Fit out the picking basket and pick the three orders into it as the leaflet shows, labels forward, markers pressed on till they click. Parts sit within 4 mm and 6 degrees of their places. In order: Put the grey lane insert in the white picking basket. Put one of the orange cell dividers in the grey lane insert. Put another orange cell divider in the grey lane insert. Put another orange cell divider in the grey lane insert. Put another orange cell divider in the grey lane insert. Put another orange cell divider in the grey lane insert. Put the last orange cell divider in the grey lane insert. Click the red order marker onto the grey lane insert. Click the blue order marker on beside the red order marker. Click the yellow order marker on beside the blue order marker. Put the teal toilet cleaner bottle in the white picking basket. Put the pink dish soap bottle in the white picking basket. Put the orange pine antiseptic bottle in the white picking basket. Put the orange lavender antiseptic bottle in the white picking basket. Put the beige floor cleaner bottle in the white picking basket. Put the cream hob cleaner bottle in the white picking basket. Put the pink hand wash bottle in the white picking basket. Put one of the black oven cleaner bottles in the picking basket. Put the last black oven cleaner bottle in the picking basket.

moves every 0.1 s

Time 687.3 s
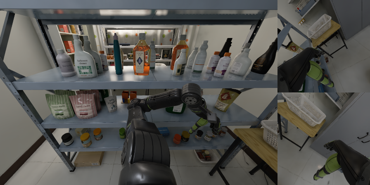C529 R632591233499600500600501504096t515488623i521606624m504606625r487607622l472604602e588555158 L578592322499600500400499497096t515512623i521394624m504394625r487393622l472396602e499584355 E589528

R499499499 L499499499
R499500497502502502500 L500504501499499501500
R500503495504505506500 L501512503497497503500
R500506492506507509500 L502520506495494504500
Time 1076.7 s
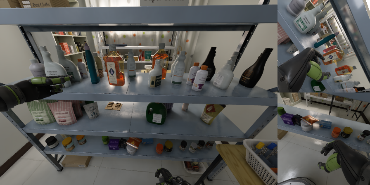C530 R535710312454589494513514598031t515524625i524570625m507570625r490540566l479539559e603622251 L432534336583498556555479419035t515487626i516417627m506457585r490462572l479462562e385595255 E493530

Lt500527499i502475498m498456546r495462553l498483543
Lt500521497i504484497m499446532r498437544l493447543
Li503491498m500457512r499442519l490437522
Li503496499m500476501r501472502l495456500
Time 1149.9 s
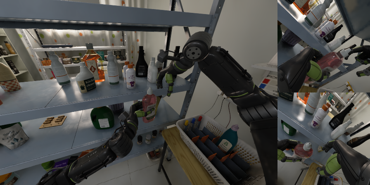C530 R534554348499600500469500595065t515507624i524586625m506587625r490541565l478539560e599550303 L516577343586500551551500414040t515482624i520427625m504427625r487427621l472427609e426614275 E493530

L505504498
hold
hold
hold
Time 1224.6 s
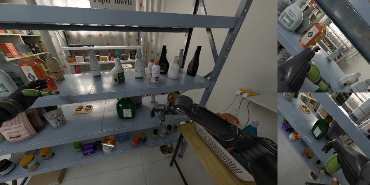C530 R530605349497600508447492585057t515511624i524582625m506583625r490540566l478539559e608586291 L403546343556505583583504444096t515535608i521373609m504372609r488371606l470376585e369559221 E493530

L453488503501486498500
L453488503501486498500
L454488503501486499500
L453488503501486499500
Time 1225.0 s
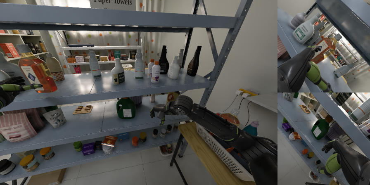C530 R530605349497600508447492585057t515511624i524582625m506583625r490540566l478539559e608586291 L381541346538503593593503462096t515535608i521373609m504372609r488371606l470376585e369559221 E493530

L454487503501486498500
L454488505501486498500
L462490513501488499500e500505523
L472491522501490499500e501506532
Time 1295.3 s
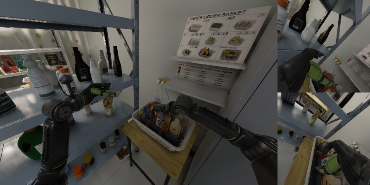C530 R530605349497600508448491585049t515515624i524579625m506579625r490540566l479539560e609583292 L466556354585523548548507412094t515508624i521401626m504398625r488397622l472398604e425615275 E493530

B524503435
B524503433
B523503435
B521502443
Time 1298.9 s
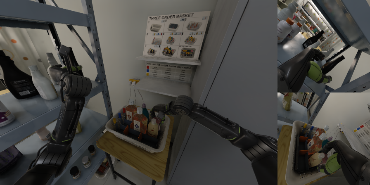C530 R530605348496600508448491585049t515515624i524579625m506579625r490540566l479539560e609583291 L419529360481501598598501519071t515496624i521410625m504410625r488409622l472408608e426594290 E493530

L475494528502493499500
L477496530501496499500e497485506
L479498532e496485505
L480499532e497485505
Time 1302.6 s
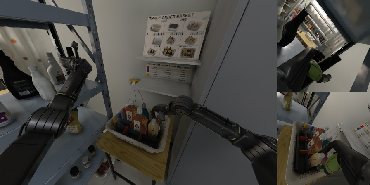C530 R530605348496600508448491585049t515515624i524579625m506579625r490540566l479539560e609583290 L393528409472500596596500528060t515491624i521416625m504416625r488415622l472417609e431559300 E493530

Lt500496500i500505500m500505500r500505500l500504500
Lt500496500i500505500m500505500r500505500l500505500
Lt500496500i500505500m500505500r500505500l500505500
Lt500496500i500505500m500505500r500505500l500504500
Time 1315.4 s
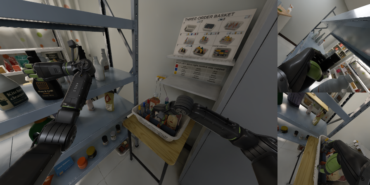C530 R530605348496600508448491585049t515515624i524579625m506579625r490540566l479539560e609583291 L386527355410503543543503590037t515480624i521428625m504427625r488427622l472430610e432574299 E493530

Lt500521500i500481500m500483500r500485500l499480499
Lt500516500i500485500r500486500l501485499
Lt500507500
hold
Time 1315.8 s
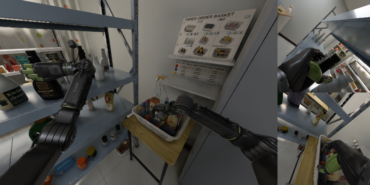C530 R530605348496600508448491585049t515515624i524579625m506579625r490540566l479539560e609583291 L386527355410503543543503590072t515498624i521410626m504411625r488411622l473410609e432574299 E493530

L500499498t500498500l500498499
R502493497501501501500 L508499493501502501500
R505485494501502503500 L518500485502506501500
R509478491502502504500 L526500478503509501500l500500501
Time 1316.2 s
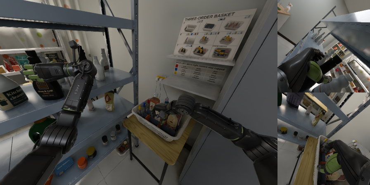C530 R531602347494599509449489586049t515515624i524579625m506579625r490540566l479539560e611582289 L390527352412502547547503588071t515497624i521410626m504410625r488410622l473408608e433578298 E493530

R511473489502503505500 L530499475503510501500
R512470489502504506500 L530503475502511501500l500501500
R512468489502504506500 L528509477500512501500
R512467488503504506500 L525519485499514501500l499498499
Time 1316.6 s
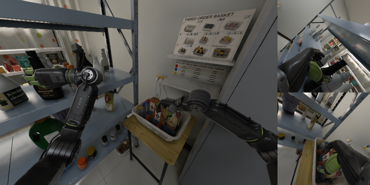C530 R536589343486598513455482588049t515515624i524579625m506579625r490540566l479539560e616577285 L404529343421499562562501579071t515496624i521410626m504410625r488410622l474411609e434591295 E493530

R512467488503504506500 L523530493497516501500
R512468488502504506500 L523535497497516502500e500536479
R512468488502503506500 L522537498497516502500e498534477
R512467488502503506500 L521536498497517502500e499533474
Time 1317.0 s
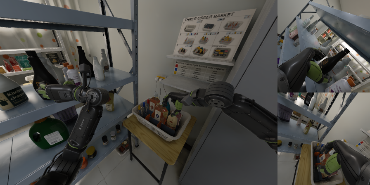C530 R541575338478596518462475589049t515515624i524579625m506579625r490540566l479539560e622572279 L415544342439501579579506561071t515496624i521410626m504410625r488410622l473412609e435606286 E493530

R512467487503504507500 L522537498496517502500e499532472
R512468487503504507500 L522536498496517501500e497528471
R512468488502504506500 L522536498497517501500e495526470
R512467488502504506500 L522536498497517502500e492524468
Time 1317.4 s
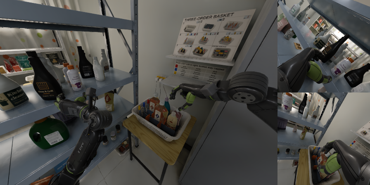C530 R547562334470592523471468590049t515515624i524579625m506579625r490540566l479539560e626567273 L426560342462504592592511537071t515496624i521410626m504410625r488410622l473412609e433619273 E493530

R512468488502504506500 L522537499496517502500e490522467
R512468488503504506500 L522536499496517502500e489518468
R512468488503504506500 L521536499497517501500e487515468
R512468487502504506500 L521537499497517501500e484512468
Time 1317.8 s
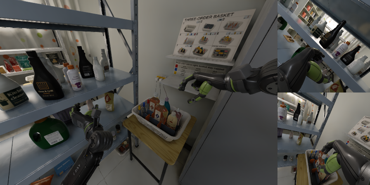C530 R552548329463588529480462590049t515515624i524579625m506579625r490540566l479539560e629562268 L437577342487509599598515512071t515496624i521410625m504410625r488410622l473412609e428628258 E493530

R512467487502504506500 L522536500496518502500e483508470
R513468488503504506500 L522537500496518502500e482505472
R512468488503503507500 L522536500497517502500e481502475
R512468488502503507500 L522536500497517502500e481500478
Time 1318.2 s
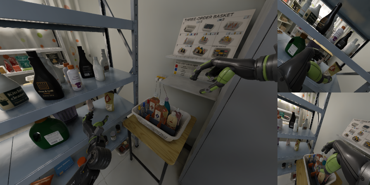C530 R558534325456583535489457590049t515515624i524579625m506579625r490540566l479539560e631559264 L449594343513514598597518484071t515496624i521410625m504410625r488410622l473412609e421630246 E493530

R512468488502504506500 L522536500496517502500e482498481
R510470488503504505500 L521536500496517502500e482497484
R509472489503503505500 L520535500496517501500e483495487
R508477491502503505500 L518530500497515501500e487496491
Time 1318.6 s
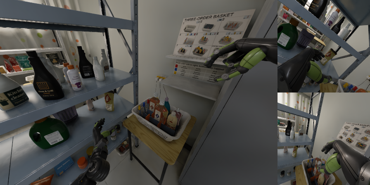C530 R563520320451577540498453588049t515515624i524579625m506579625r490540566l479539560e630557266 L460610343537520591589518459071t515496624i521410625m504410625r488410622l473412609e413629239 E493530

R506482493501502503500 L514523500498511501500e491496495
R503489495500501502500 L508513500499507501500e495498498
L501504500e497499499
L499500499
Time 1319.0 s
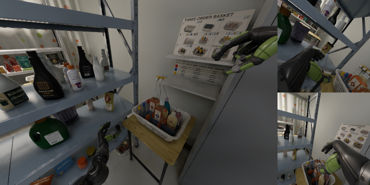C530 R565516318449575542502452588049t515515624i524579625m506579625r490540566l479539560e630555267 L465617343547522585584519449071t515496624i521410625m504410625r488410622l473412609e411628237 E493530

hold
hold
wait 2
R498499499 L498499501
hold
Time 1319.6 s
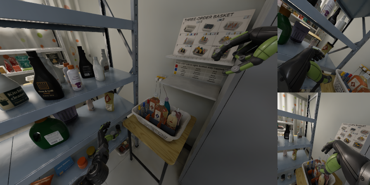C530 R565516318449575542502452588049t515515624i524579625m506579625r490540566l479539560e630555267 L464617344547522585584519449071t515496624i521410625m504410625r488410622l473412609e411628238 E493530

hold
hold
B500500501
B501500506
B503499515
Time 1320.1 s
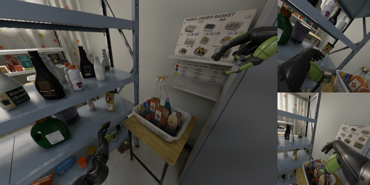C530 R565516318449575542502452588049t515515624i524579625m506579625r490540566l479539560e630555267 L464617344547522585584519449071t515496624i521410625m504410625r488410622l473412609e411628238 E493530

B506498525
B508497534
B509497543
B511497551
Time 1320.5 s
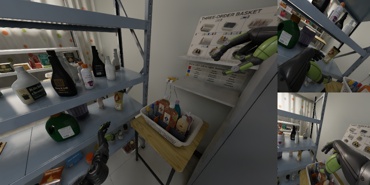C530 R565516318449575542502452588049t515515624i524579625m506579625r490540566l479539560e630555264 L464617344547522585584519449071t515496624i521410625m504410625r488410622l473412609e411628239 E493530

B513496558
B514496563
B515496568
B516496574
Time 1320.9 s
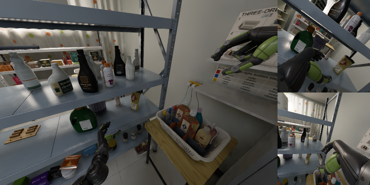C530 R565516318449575542502452588049t515515624i524579625m506579625r490540566l479539560e631555263 L464617344547522585584519449071t515496624i521410625m504410625r488410622l473412609e411628240 E493530

B516495576
B517495579
B518495580
B518495579
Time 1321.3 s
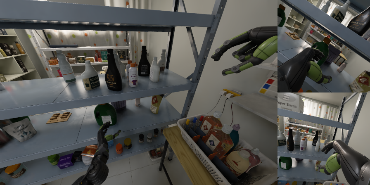C530 R565516318449575542502452588049t515515624i524579625m506579625r490540566l479539560e631555263 L464617344547522585584519449071t515496624i521410625m504410625r488410622l473412609e411628240 E493530

B517495578
B516496576
B516496572
B515496567
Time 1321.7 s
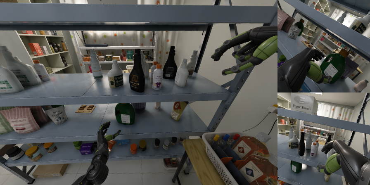C530 R565516318449575542501452588049t515515624i524579625m506579625r490540566l479539560e630555263 L464617344547522585584519449071t515496624i521410625m504410625r488410622l473412609e411628239 E493530

B513496561
B512496555
B510497548
B508498540
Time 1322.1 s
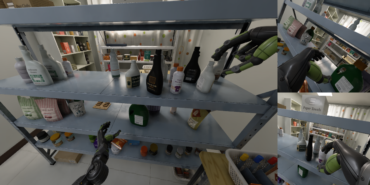C530 R565516318449575542502453588049t515515624i524579625m506579625r490540566l479539560e630555265 L464617343547522585584519449071t515496624i521410625m504410625r488410622l473412609e411628238 E493530

B507498531
B505498522
B503499512
hold
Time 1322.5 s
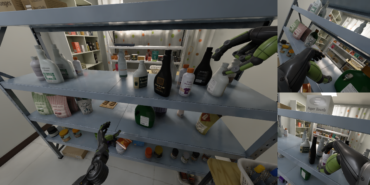C530 R565516318449575542502453588049t515515624i524579625m506579625r490540566l479539560e630555267 L464617343547522585584519449071t515496624i521410625m504410625r488410622l473412609e411628237 E493530

hold
hold
hold
hold
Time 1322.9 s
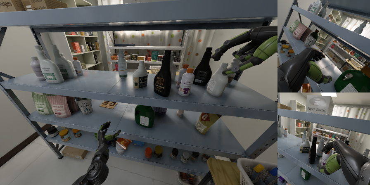C530 R565516318449575542502452588049t515515624i524579625m506579625r490540566l479539560e630555268 L464617344547522585584519449071t515496624i521410625m504410625r488410622l473412609e411628238 E493530

R509500500502503504500t500497500i500503500m500503500
R519501500503507507500
R523501498504508508500e516490423
R522500497504507508500e509482418
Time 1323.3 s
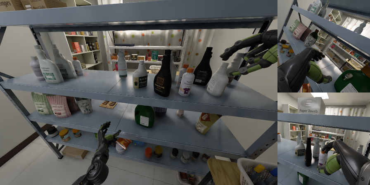C530 R573516319446568549515450585055t515512624i524582625m506582625r490540566l479539560e635554247 L464616343547522585584519449071t515496624i521410625m504410625r488410622l473412609e410628238 E493530

R523500498504508509500e501488433
R526501501505510511500e496495444
R531503502505511512500
R534503502506511513500
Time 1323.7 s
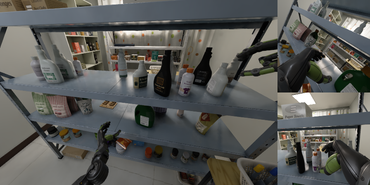C530 R586517320444555562536448578055t515512624i524582625m506582625r490540566l479539560e634551222 L464617344547522585584519449071t515496624i521410625m504410625r488410622l473412609e411628238 E493530

R534503501506511513500
R532503501505512513500
R532503502505512513500
R532503502505511512500
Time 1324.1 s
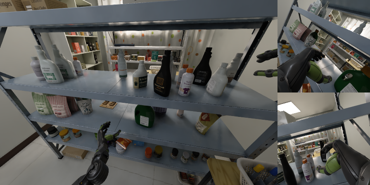C530 R601518322446538576559452565055t515512624i524582625m506582625r490540566l479539560e630553209 L464616344547522585584519449071t515496624i521410625m504410625r488410622l473412609e411628238 E493530

R532503502505512512500
R532503502505512513500
R532503502506512513500
R532503502506512513500
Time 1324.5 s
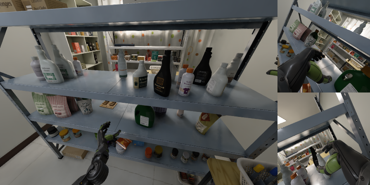C530 R616519323455521587578461549055t515512624i524582625m506582625r490540566l479539560e628555204 L464616344547522585584519449071t515496624i521410625m504410625r488410622l473412609e411628238 E493530

R531503503505512513500
R531503503505512513500
R531503503505512513500
R530502503505511513500
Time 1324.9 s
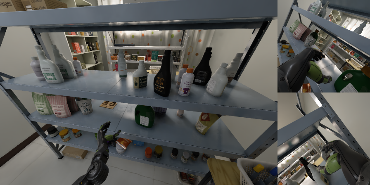C530 R631520325469506595591475532055t515512624i524582625m506582625r490540566l479539560e629562206 L464616344547522585584519449071t515496624i521410625m504410625r488410622l473412609e410628238 E493530

R531502503505511513500
R532502506505512513500
R531502512505512513500
R528502521505510511500
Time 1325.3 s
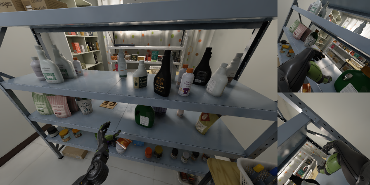C530 R646521329485494599599492514055t515512624i524582625m506582625r490540566l479539560e632567213 L464616344547522585584519449071t515496624i521410625m504410625r488410622l473412609e410628238 E493530

R525502530504508509500
R519501536502506506500
R513500538501504503500
R509499539
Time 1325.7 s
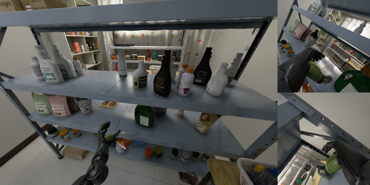C530 R655521345493490599600499507055t515512624i524582625m506582625r490540566l479539560e635564228 L464617344547522585584519449071t515496624i521410625m504410625r488410622l473412609e410628238 E493530

R507499540
R506499539500500501500
R505499540
R505499540
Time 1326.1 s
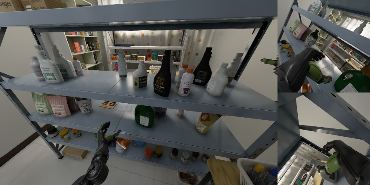C530 R658521363493489599600500507055t515512624i524582625m506582625r490540566l479539560e635559244 L464617344547522585584519449071t515496624i521410625m504410625r488410622l473412609e410628238 E493530

R506498539
R506498539
R505499538
R504499533
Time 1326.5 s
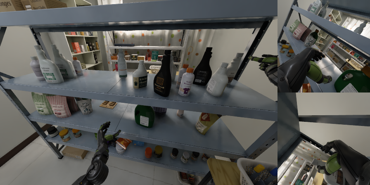C530 R661521380493490599600500507055t515512624i524582625m506582625r490540566l479539560e632555260 L464617343547522585584519449071t515496624i521410625m504410625r488410622l473412609e410628237 E493530

R504498526
R502498513
R499498502
hold
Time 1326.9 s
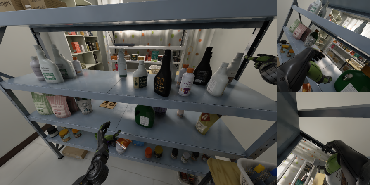C530 R662521386493489599600500507055t515512624i524582625m506582625r490540566l479539560e629554267 L464617343547522585584519449071t515496624i521410625m504410625r488410622l473412609e410628237 E493530

hold
hold
hold
R499498499
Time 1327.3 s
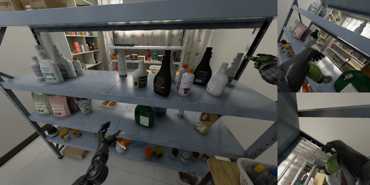C530 R662521386493490599600500507055t515512624i524582625m506582625r490540566l479539560e629554267 L464617343547522585584519449071t515496624i521410625m504410625r488410622l473412609e410628237 E493530

R500498499
hold
hold
R498498499
hold
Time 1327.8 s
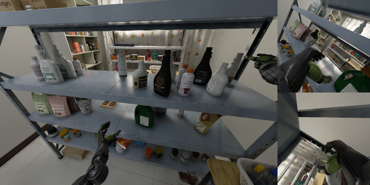C530 R662521386493489599600500507055t515512624i524582625m506582625r490540566l479539560e629554268 L464617343547522585584519449071t515496624i521410625m504410625r488410622l473412609e410628237 E493530

R498498504
R496498513500500499500
R495498521
R494499524e487491525
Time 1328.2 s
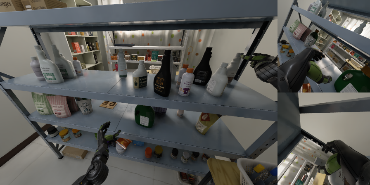C530 R661521392493490599600500507055t515512624i524582625m506582625r490540566l479539560e626553273 L464617344547522585584519449071t515496624i521410625m504410625r488410622l473412609e410628238 E493530

R494499523500501500500
R495497520
R496498513
R498498504
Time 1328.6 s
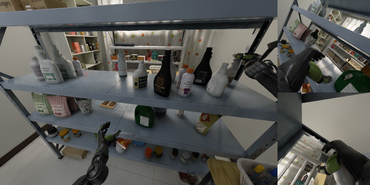C530 R660522401494490599600500506055t515512624i524582625m506582625r490540566l479539560e621550282 L464617343547522585584519449071t515496624i521410625m504410625r488410622l473412609e411628237 E493530

hold
R499498498
hold
Rt500513500i500488500m500488500
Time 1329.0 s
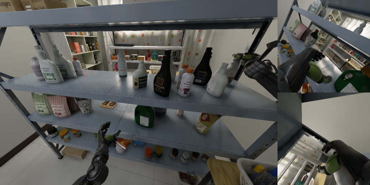C530 R660522401494490599600500506055t515512624i524582625m506582625r490540566l479539560e620550283 L464617343547522585584519449071t515496624i521410625m504410625r488410622l473412609e410628237 E493530

hold
Rt500512500i500488500m500488500
Rt500511500i500497500m500497500
Rt500500499m500499499
